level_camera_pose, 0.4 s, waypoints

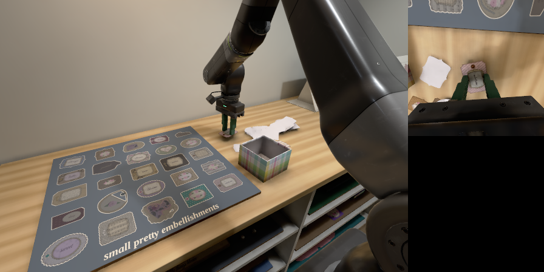R 94 367 701, 0 100 0, -60 0 80, 33. Base. Camera 403, -1 49 87, 100 1 0
R523592425500600500440500580033 B500500500

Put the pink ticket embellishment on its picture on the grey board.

R523575417500600500443500582030
